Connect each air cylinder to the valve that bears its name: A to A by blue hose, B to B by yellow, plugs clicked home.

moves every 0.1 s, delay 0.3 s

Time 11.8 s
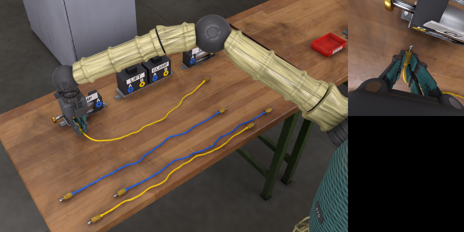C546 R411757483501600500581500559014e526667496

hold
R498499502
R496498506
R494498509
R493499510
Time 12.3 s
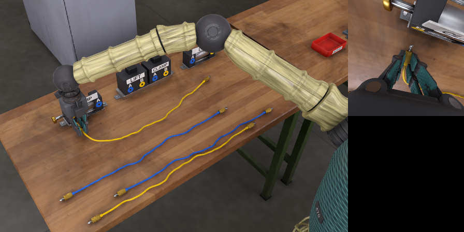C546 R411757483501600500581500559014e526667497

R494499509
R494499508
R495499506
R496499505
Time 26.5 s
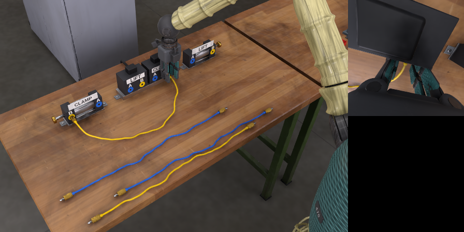C546 R493756557500600500581500559032e589631530

R522487479500518500500
R526489475500523500500e511474474
R529493472500527499500e509473469
R531496471500529499500e506473464
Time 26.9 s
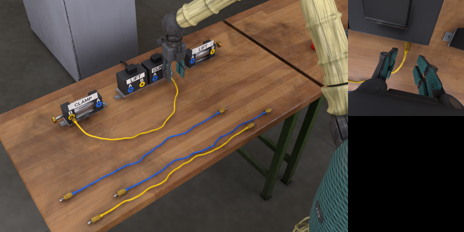C546 R497752553500600500586500551050e592623524

R532498470500530499500e505474462
R532499470500531499500
R532500471500531499500
R531501471500531500500
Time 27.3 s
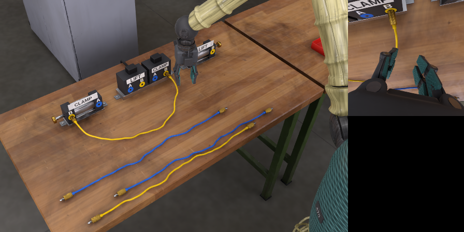C546 R510748540500600500599500512050e596611511

R531503471500530500500
R531505472499530499500e501487466
R528507474499528499500e499490470
R525508478500525499500e496492473
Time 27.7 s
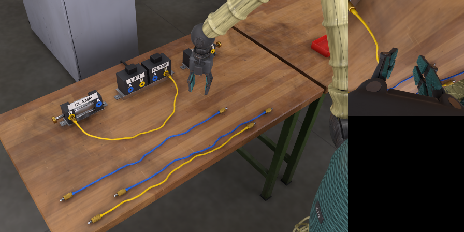C546 R524748528500600500594500466050e597601493

R520508482500521499500e495495478
R515508486500516500500e495497485
R510506491500511500500
R506504495499506500500
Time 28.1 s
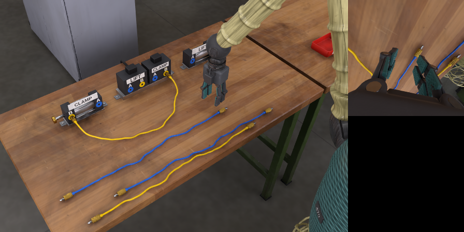C546 R536751517500600500572500430050e597596479

R502502497
R500500499500501500500
hold
hold
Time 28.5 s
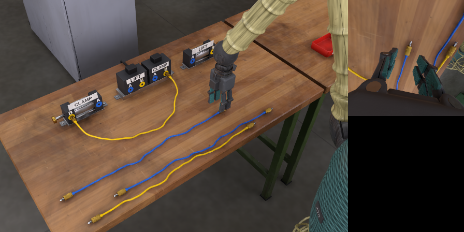C546 R541754512500600500558500418050e595596474

R501510500500499500480
R501520500500498500500
R500524500
R500520500
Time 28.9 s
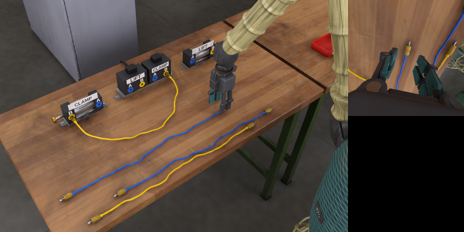C546 R541754512500600500557500418050e595596474

R501515500
R501510499
R501505499
hold
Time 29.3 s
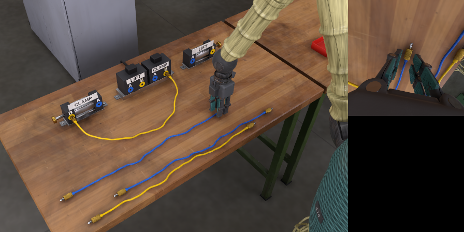C546 R541763512500600500559500419030e588599479

hold
R500502500499500500470
hold
hold
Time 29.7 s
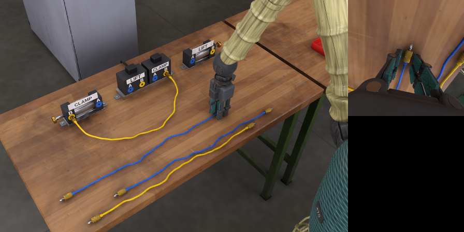C546 R541765512500600500559500419030e586601480

hold
hold
hold
R501498499500498499500
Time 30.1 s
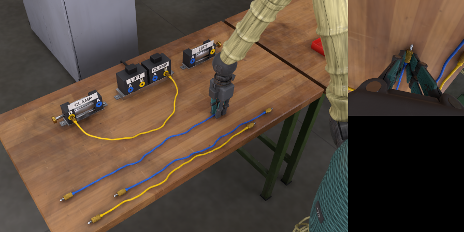C546 R541765512500600500559500419014e586601480

R500494499500496500500
R497487501500492500500
R494482503500488500500
R487479505500483500500e519495506
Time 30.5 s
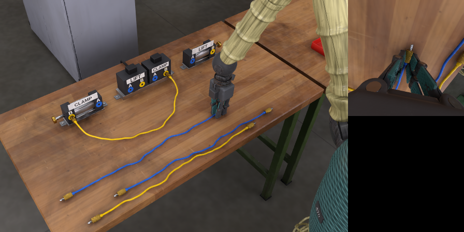C546 R541765512500600500560500420014e586601480

R480478507500477500500
R472480510500472500500
R466484512500469500500
R460490514499468500500
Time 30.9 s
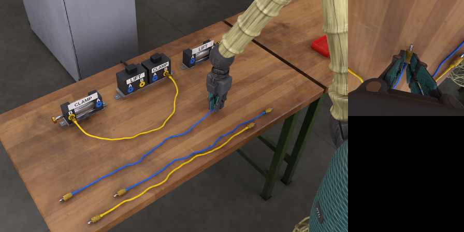C546 R537757514500600500576500435014e592598480

R457495517499467501500e495518540
R456500518500466501500e492522542
R455503518500466501500
R456504519500467501500
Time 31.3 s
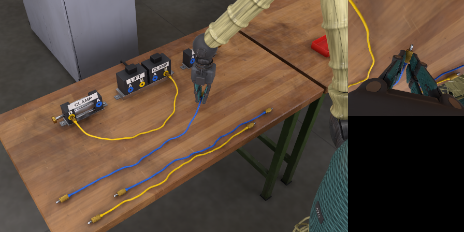C546 R522751519501600499597499475014e595601490

R459506521500469501500
R464507522500473501500
R469508521500477501500e489527530
R476508517500482501500
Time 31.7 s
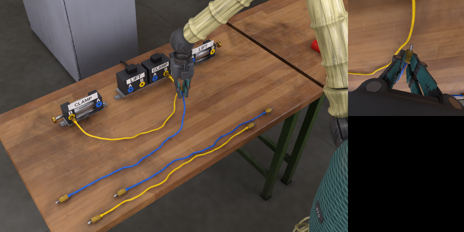C546 R503752528501600500597499525014e590612507

R483507514500487501500
R489504509500492501500
R495503506
R498501503501499501500
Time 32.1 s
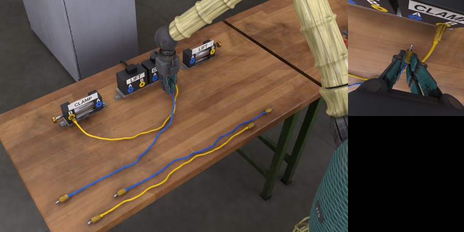C546 R491756536501600500585499552014e584623520

hold
hold
hold
hold
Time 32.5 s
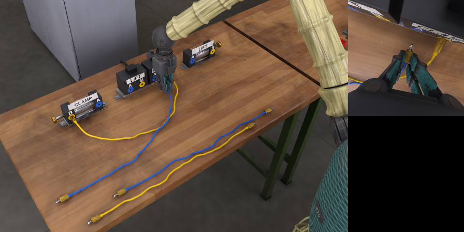C546 R488757540500600500581500559013e582627523

R498499502
R496498505
R494499507
R493499508
R493499509
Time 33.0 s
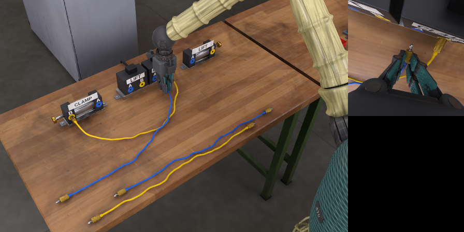C546 R488757540500600500581500559014e582627523

R494500508
R495500506
R496499505
R497499504
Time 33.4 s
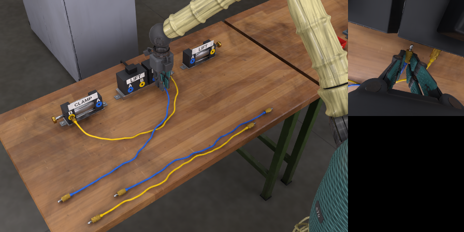C546 R485757544500600500581500559014e581629524

R497499503
hold
hold
hold
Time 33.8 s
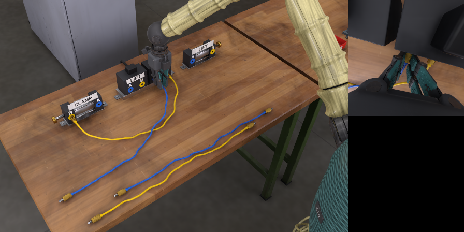C546 R483757546500600500581500558014e580630525

R496499505
R494499508e499506506
R493499509e499507506
R493499509e498505503
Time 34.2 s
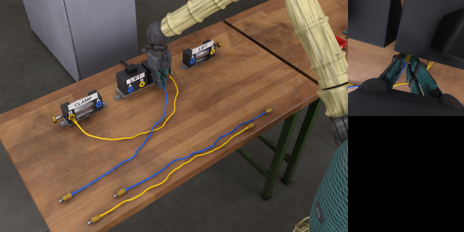C546 R483757546500600500581500558014e579631525

R492499509e497503501
R493499508e497502500
Re498502500
hold
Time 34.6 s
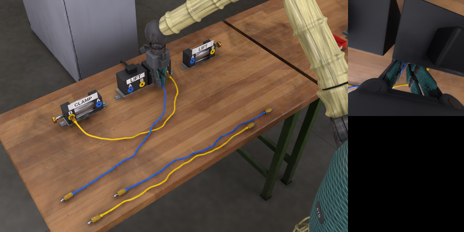C546 R482757548501600499581499558014e579633527

R493499508
hold
R494499507
R496499504
R499499501
R500499499
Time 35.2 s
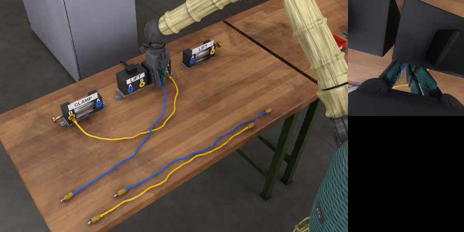C546 R482757548502600498581499558014e578634527

R501499498
R501498497
hold
hold
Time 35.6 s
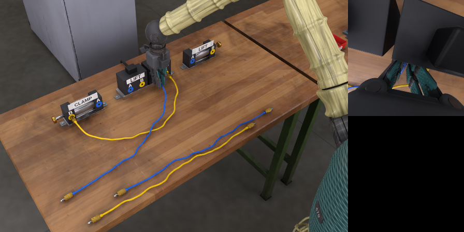C546 R482757548501600500581500559014e579633527

R501498498500500500518
R500498499
R500496498
R501494496500499500500
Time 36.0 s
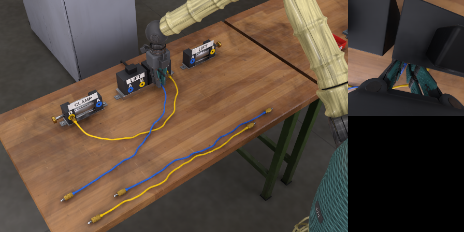C546 R482757548500600500581500558014e579632526

R501491491500498500500
R500487484500497500518
R497485474500494500500
R493485465500490500500
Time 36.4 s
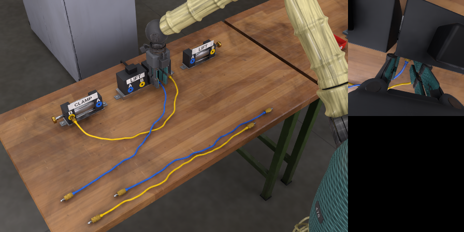C546 R482755547500600500581500559032e580631526

R488487455500486500500e494492488
R483490448500483500500e488495487
R477495443500481500500e481499485
R471498440500479500500e475503482
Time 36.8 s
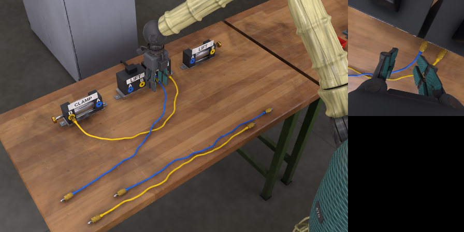C546 R480750535500600500573500568050e580627521

R468499439499478500500e471506481
R466499439499478500500e469508480
R465499440499478500500e467510479
R465500440499478500500e467512478
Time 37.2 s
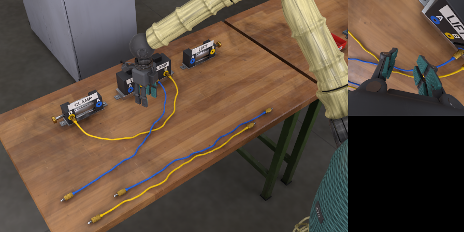C546 R469748510500600501550499587050e572626514

R464501440499478501500e467513476
R464500441500478501500e467515474
R464500440500478501500e466516473
R465500440499478501500
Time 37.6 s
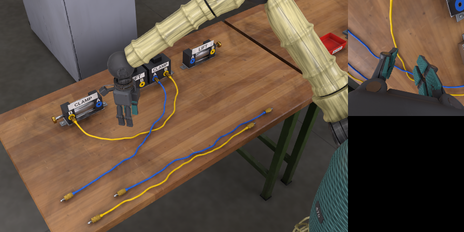C546 R455747488501600500523499597050e558630505

R464500441499478501500
R464501441499478500500
R465503442499479500500
R467505444499479501500e470527467
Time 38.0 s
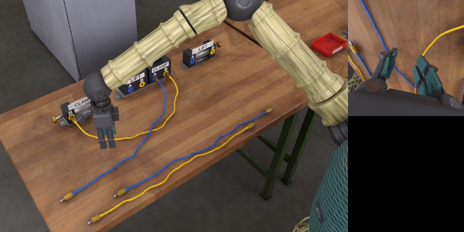C546 R438748459500600501486499599050e543637492

R471507450499481501500e474527470
R474509456500483501500e477526471
R479509466500487501500
R485508475499490501500
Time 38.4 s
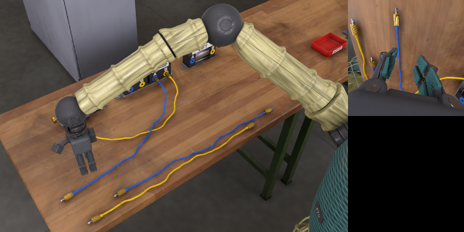C546 R423749435501600500456500590050e529647477

R491506485499493501500
R495504492
R497501496500499501500
hold
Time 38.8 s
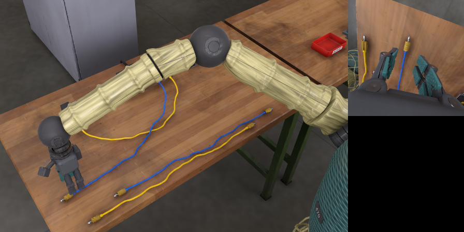C546 R415753421501600500440500580050e520657466

hold
R501500500
R500502500500500500480
R500510500500499500500
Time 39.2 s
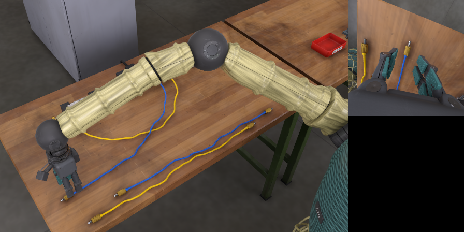C546 R414753420500600500439500579050e519658464

R500520499500498500500
R500524499500498500500
R500521499500498500500
R500515500
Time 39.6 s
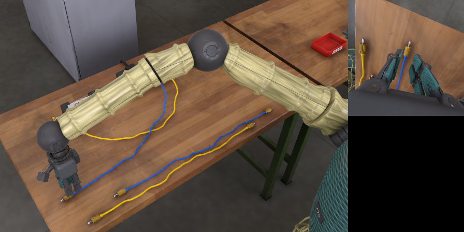C546 R414755420500600500438500579029e519659464

R501510500
R501506500
hold
hold
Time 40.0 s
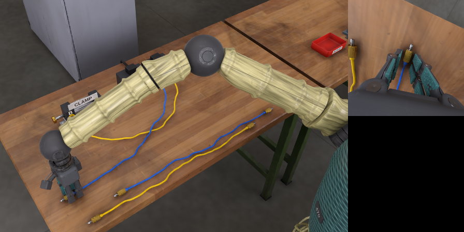C546 R414765420500600500436500577030e517663464

R500502500500500499470
hold
hold
hold
hold
